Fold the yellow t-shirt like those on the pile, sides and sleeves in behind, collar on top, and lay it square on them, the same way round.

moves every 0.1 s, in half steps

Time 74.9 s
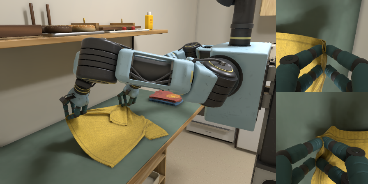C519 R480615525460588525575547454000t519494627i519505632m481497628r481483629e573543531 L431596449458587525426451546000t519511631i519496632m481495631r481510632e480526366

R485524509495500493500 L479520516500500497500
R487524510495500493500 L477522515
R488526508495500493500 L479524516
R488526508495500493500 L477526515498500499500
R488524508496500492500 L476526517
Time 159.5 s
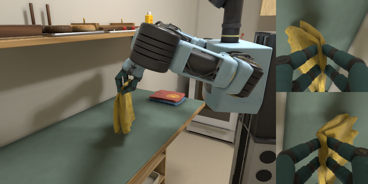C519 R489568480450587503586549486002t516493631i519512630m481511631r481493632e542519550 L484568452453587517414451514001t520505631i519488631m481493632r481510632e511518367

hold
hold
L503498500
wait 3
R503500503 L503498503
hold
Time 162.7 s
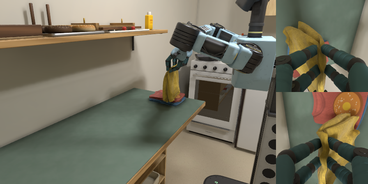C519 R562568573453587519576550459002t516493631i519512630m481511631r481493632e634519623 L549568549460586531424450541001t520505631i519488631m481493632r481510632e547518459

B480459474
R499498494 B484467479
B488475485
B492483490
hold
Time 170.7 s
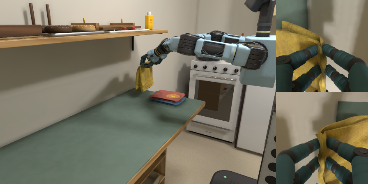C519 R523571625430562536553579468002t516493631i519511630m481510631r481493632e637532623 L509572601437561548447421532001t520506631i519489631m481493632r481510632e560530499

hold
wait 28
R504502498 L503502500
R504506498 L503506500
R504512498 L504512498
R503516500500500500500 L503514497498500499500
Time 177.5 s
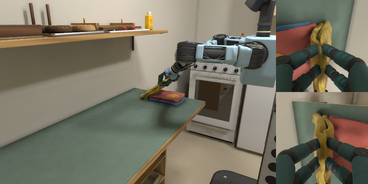C519 R553600607439573531562569462002t516493631i519511630m481510631r481493632e647538632 L538600583446572543438431538001t520506631i519489631m481493632r481510632e556538487

R520518488 L521518486500500497500
R520518488498500499500 L519518487500500497500
R517516488498500499500 L517516488
R519516490 L517516488498500499500e500502500
R516514490 L518514491498500499500e500502503
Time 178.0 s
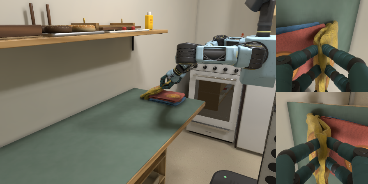C519 R556603605439573531563568462002t516493631i519511630m481510631r481493632e647539633 L541603581447573542437432538001t520506631i519489631m481493632r481510632e556539486

R515514491498500499500 L515514491e500502503
R513512493 L513512493
R513510493 L512512492
R511508493 L511510493
R509506495
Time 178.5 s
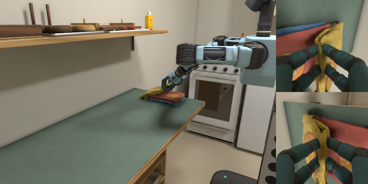C519 R558606604440574530564567462002t516493631i519511630m481511631r481493632e648541633 L544606579447574542436433538001t520506631i519489631m481493632r481510632e556540486

L505502497
hold
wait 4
R504500498 L504500498
R507502495 L508502496498500499500
R511504493498502499500 L511504493
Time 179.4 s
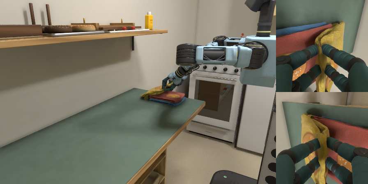C519 R559607603440574530564567462002t516493631i519511630m481511631r481493632e648541633 L545607579447574542436433538001t520506631i519489631m481493632r481510632e556540486

R515506491 L515504491
R516506490 L517506488498500499500
R519508490500500497500 L519508487
R520510488 L520510488498500499500
R521512486500500497500 L520512488500500497500
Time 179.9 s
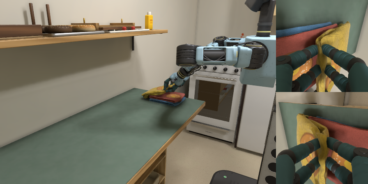C519 R562608601441575530564566461002t516493631i519511630m481511631r481493632e648542633 L548608577448575541436434539001t520506631i519489631m481493632r481510632e556541486

R521512486497500497500 L521514486
R523514485 L523514485498500496500
R524514486497500497500e502500501 L523516485
R524516486 L523516485497500497500
R523516485498500496500 L524516486e500504503
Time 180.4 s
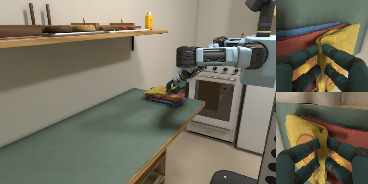C519 R566612599442576529565564460002t516493631i519511630m481511631r481493632e649543634 L552612575450576540434436539001t520506631i519489631m481493632r481510632e555542485

R521516486 L521516486e500502503
R521516486 L520516488498500499500
R520516488 L520516488498500496500
R519516490498500499500 L520516488
R519516490497500497500 L517516488
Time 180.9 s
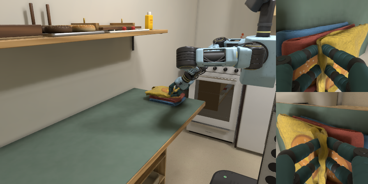C519 R570615597443577528567563460002t516493631i519511630m481511631r481493632e649544634 L555615573451578540433437540001t520506631i519489631m481493632r481510632e556543485

R516516490 L516516490498500499500
R515514491 L515514491498500499500
R512512492 L513512493
R511510493500502497500 L511510493
hold
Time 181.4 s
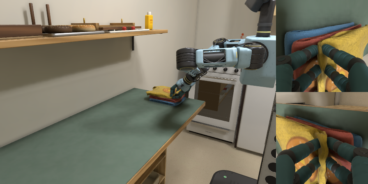C519 R572617595444578528567562459002t516493631i519511630m481511631r481493632e649545634 L558617571451578539433438540001t520506631i519489631m481493632r481510632e556545485

hold
R504502498500500500500
hold
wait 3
R504502498 L504500498
R507502495 L507502495
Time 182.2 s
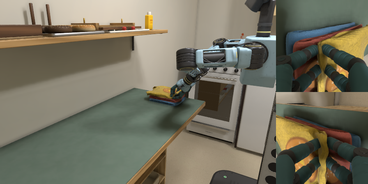C519 R572618595444578528567562459002t516493631i519511630m481511631r481493632e649546634 L558618571451578539433438540001t520506631i519489631m481493632r481510632e556545485

R509504495 L509504495
R513504493 L512504492
R515506491 L512506492
R516508490 L515506491
R518510491 L516508490
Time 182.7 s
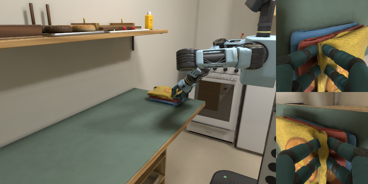C519 R574618594444578528567562459002t516493631i519511630m481511631r481493632e649546634 L560618570451578539433438540001t519506631i519489631m481493632r481510632e556546485

R518510491 L518510491
R518512491 L516512490
R518512491 L516514490
R515514491 L515514491500500497500
R513514493 L513514490
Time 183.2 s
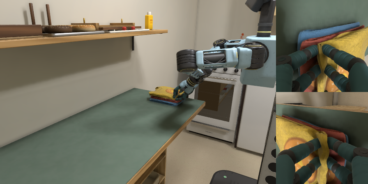C519 R577619593444578528567562459002t516493631i519512630m481511632r481493632e650547634 L562619569451578539433437540001t519506631i519489631m481493632r481510632e556547485

R511514493 L512514492
R511514493 L511514493
hold
hold
hold
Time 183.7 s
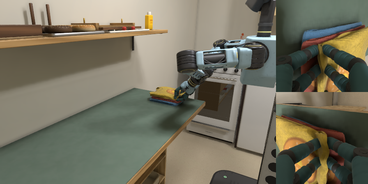C519 R578620591444578528566563460002t516493631i519512630m481511632r481493632e649548634 L564620568451578539433437540001t519507631i519489631m481493632r481510632e556548485

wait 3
R503510500 L501510498
R500508500 L500508500
R497508503 L497508500
R496506505 L495506503
R493506505 L492506504
R492506506 L489506507
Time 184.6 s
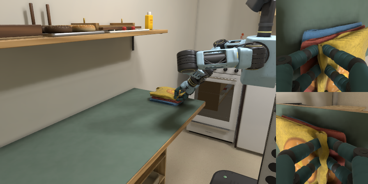C519 R578620592444578528567563459002t516493631i519512630m481511632r481493632e650548634 L563620568451578539433438540001t519506631i519489631m481493632r481510632e556547485

R489506507 L487506507
R488506508 L485506509
R487506510 L485506509e500496503
R486506511 L484506510e501494506
R483506512 L484506510
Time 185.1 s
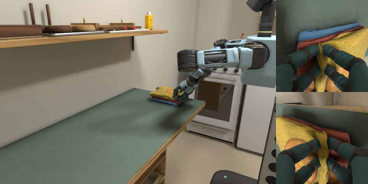C519 R576619592444578528567562459002t516493631i519512630m481511632r481493632e650548634 L562620569452578539433438540001t519506631i519489631m481493632r481510632e556547485

R483508512 L484506510
R486508511 L485506509
R487508510 L485506509
R490508510 L487506507
R490508510 L488508508
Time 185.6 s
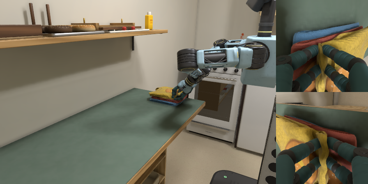C519 R574619594444578527567562459002t517493631i519512630m481511632r481493632e649548634 L560619570452578539432438540001t519506631i519489631m481493632r481510632e556546485

hold
hold
L495506503
hold
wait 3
R497504503e497492500 L496504502
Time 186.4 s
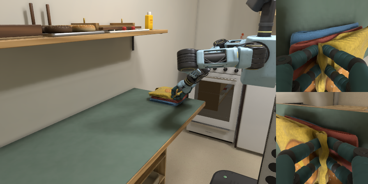C519 R574619594444578527567562459002t517493631i519512630m481511632r481493632e649548634 L559620570452578539432438540001t519506631i519489631m481493632r481510632e556546486

R497500503 L496500502
R499498502 L499496502
R500494500 L500492500502500501500
R503492500502500501500 L503490500
R507490498 L505488497500500503500
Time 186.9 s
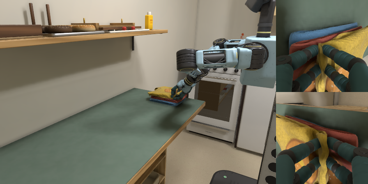C519 R573618594444578527567562459002t517493631i519512630m481511631r481493632e649546634 L559619570452578539433438540001t519506631i519489631m481493632r481510632e556546485

R509492495502500504500 L509490495502500504500
R512492492 L511492493
R515494491502500504500 L515494491502500504500
R518494491 L517494488502500504500
R520496488502500504500 L520496488502500504500
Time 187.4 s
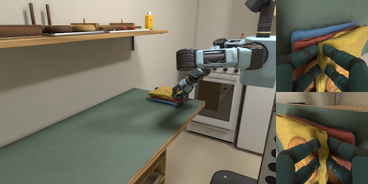C519 R575617593443577528566564460002t517493631i519512630m481511631r481493632e650546634 L561617569450577540434436540001t519506631i519489631m481493632r481510632e556546485

R521498486502502504500 L521496486
R521498486503502505500 L520498488502500504500
R520500488 L520500488502500504500
R519500490503500503500 L520502488
R519502490503500503500 L519502490502500504500e500502503
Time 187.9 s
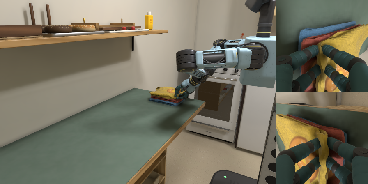C519 R579617591441575530564566461002t517493631i519512630m481511631r481493632e650547634 L564617567448575541435434539001t519506631i519489631m481493632r481510632e556547485

R517502488 L519502490503500503500e500500503
R516502490502500504500 L516502490503500503500
R516504490 L513504490
R515504491 L512502492502500504500
R512504494502500501500 L512502492
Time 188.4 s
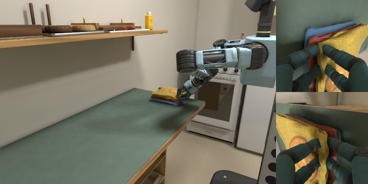C519 R582617589439574530563568462002t517493631i519511630m481511631r481493632e650548634 L567617566447574542437433538001t519506631i519489631m481493632r481510632e556547485

R509502495 L511502493
R507502495502500501500
L505502497
hold
hold
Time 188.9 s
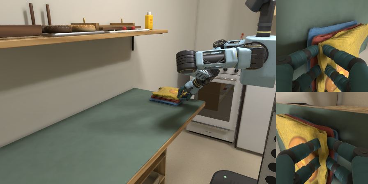C519 R583618589439573531563568462002t517493631i519511630m481511631r481493632e650549634 L568618565446573542437432538001t519506631i519489631m481493632r481510632e556548485

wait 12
R500500500i500463474r500539469 L500500500
R499500502t502518488i500472482m500470480r500529479 L499502502t500481488i500529482m500530479r500469479
R499502502t502497497i500495496m500494495r500503494 L496502502t500503497i500505495m500504494r500494494
R497502503t502480500i500515501m500516500r500481499 L496502502t500521500i500484500m500481499r500516499
Rt502477500i500520501m500521500r500477499 Lt500524500i500479500m500476499r500521499
Rt501477501i500523502m500523501r500475501 Lt500522501i500477502m500474500r500524500
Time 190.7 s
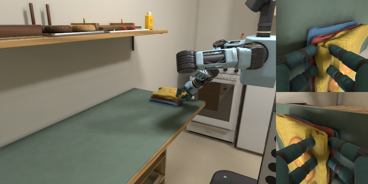C519 R582618589439573531563568462026t518478631i519520630m481520631r481481630e650549634 L568618565446573542437432538026t519522631i519480630m481481631r481519631e556548485

Rt500491500i500512500m500512500r500487500 Lt500509500i500488501m500487500r500513500
R501498498t500499500i500504500m500503500r500496500 L503498500t500501500i500496500m500496500r500504500
R503496497 L504496498m500501500
R505494497i500499500 L505494497i500501500
R507494495r500501500 L507494495
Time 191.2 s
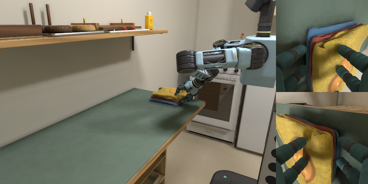C519 R582618589439573531563568462045t519469631i519531631m481531631r481469631e650549634 L568618565446573542437432538045t519531631i519469631m481469631r481531631e556548485

R508494494498500499500 L507494495500500497500
R509492495 L509492495
R511490493497500497500 L511490493498500496500
R513488493498500496500 L515486491
R516484490497500495500 L516482490498500496500
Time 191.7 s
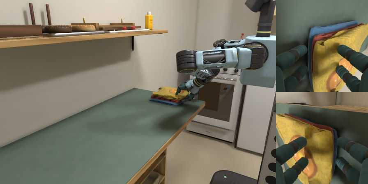C519 R584617588440574530563567461045t519470631i519531631m481530631r481469631e650548634 L569617564447574542436433538044t519530631i519470631m481469631r481531631e556547485

R519478490496500492500 L517478488495500493500
R519472487496500492500e502478504 L517472488494500492500
R517466488495500491500e503476503 L517468488493500489500
R516466490493500489500e503470503 L516466490493500489500
R513468493495500491500e506476505 L513468493495500491500
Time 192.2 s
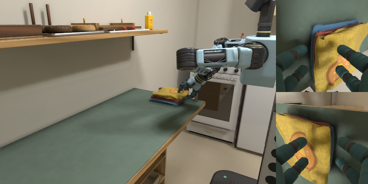C519 R587612586444578528567563460045t519470631i519531631m481530631r481469631e651544635 L572612562451578540433437540044t519530631i519470631m481469631r481531631e555544483

R509472495495500493500 L509472495495500493500
R507480495497500495500
L504488498
hold
hold
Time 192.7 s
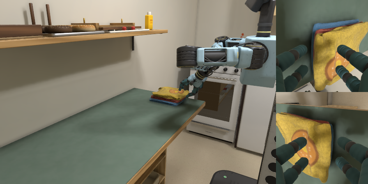C519 R588608586447581526569559458045t519470631i519531631m481530631r481469631e652542636 L573608562454580538431441542044t519530631i519470631m481469631r481531631e555542482

hold
hold
R500494500t500488500i500512500m500512500r500488500 L500494500500500497500t500512500i500488500m500488500r500512500
R499488502498500499500t500476500i500524500m500524500r500476500 L500488500t500524500i500476500m500476500r500524500
R496480502498500496500t500466500i500534500m500534500r500466500 L497480500498500496500t500534500i500466500m500466500r500534500
R496474502497500495500m500526500 L496474502497500495500
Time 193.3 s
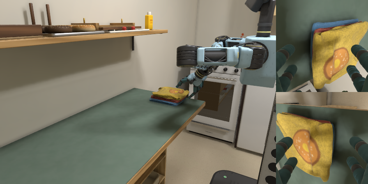C519 R588606586448582525570558458097t519442632i519556632m481555632r481445632e652541636 L573606562455581537430442542097t519558632i519445632m481444632r481556632e555541482

R493468505496500492500m500516499 L493470505495500493500i500483499e499474494
R491466505496500492500 L491466505495500491500
R489462507495500491500 L489462507495500491500
R488460506495500491500 L487460507495500491500
R485458509493500489500 L485458509493500489500
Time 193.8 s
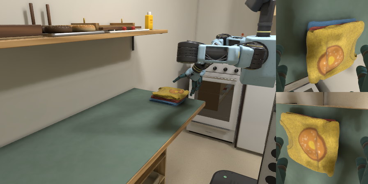C519 R586600587453585523573552456112t519434631i519566631m481565631r481434631e653537636 L571600563460585534427448544112t519566631i519434631m481434631r481566631e555537480

R484458510493500489500 L485458509493500489500
R480456512492500488500 L483456512492500488500
R479456514492500488500 L479456514493500487500
R476456514490500487500 L475456515493500487500
R473456517491500485500 L472456516491500485500
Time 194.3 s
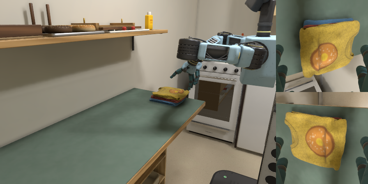C519 R582592590461590518577543453112t519434631i519566631m481565631r481434631e654534636 L567592566468590530423457547112t519566631i519434631m481434631r481566631e555533479

R470458517491500485500 L469456519491500485500
R468458518491500485500 L469458519491500485500
R466460519490500487500 L468460520491500485500
R466462519490500487500 L468462520491500485500
R468466520490500487500 L468466520491500485500
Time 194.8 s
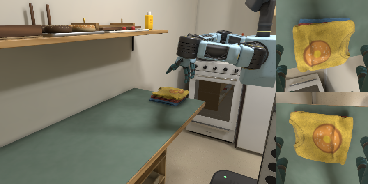C519 R575584593470595512581532451112t519434631i519566631m481565631r481434631e652531635 L561584569478595524419468549112t519566631i519434631m481434631r481566631e556530481

R468468520493500487500 L466468519493500487500
R468470520493500487500 L468472520493500487500
R469472519493500487500 L468474518492500488500
R469476519492500488500 L469476519493500489500
R470480517493500489500 L470478517493500489500
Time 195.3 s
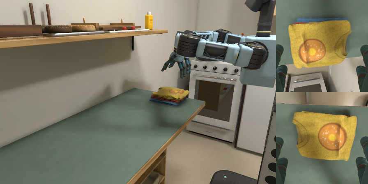C519 R569579597479598507584521449112t519434631i519566631m481565631r481434631e647530632 L554579573486597518416479550112t519566631i519434631m481434631r481566631e557529486

R475482515495500491500 L473482517495500491500
R476484514495500491500 L477484515495500491500
R480486512495500493500 L480486512496500492500
R482490509497500495500 L484488510497500495500
R489492507 L489492507498500496500
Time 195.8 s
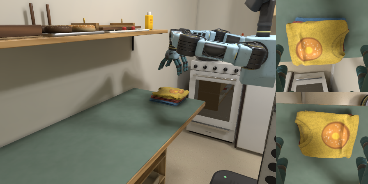C519 R564577600485599503585515449112t519434631i519566631m481565631r481434631e643529629 L550577576492599515415485551112t519566631i519434631m481434631r481566631e558529491

hold
R500496500500500500500
R501498498
hold
hold
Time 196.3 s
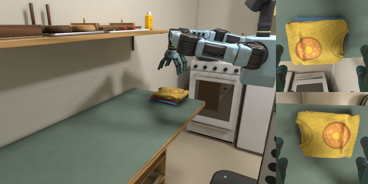C519 R564576600485599503585514449112t519434631i519566631m481565631r481434631e643529628 L549576576493599515415486551112t519566631i519434631m481434631r481566631e558529492

hold
hold
hold
hold
hold
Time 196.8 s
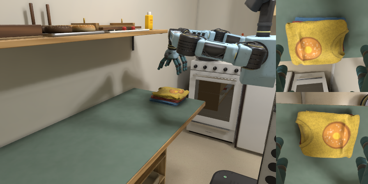C519 R564576600485599503585514449112t519434631i519566631m481565631r481434631e643529628 L549576576493599515415486551112t519566631i519434631m481434631r481566631e558529492

done
